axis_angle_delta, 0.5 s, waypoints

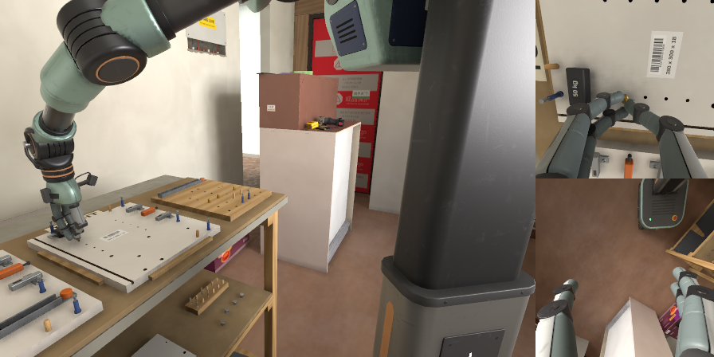R 351 -380 280, 0 0 -100, 0 100 0, 126, tips 0 -75 146, 12 74 147, -12 74 147. L 254 729 57, 11 2 -99, -60 -79 -8, 0, tips 0 8 145, 12 -9 147, -12 -2 145. Base. Camera -464 361 393, 95 -15 -29, -16 -99 0

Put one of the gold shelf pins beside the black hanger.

right position: 0.0 0.0 0.0
left position: 0.0 0.0 -0.9; thumb: 0.0 -0.6 -0.3; index: 0.0 0.8 -0.3; middle: 0.0 0.2 -0.1
base: 0.0 0.0 0.0
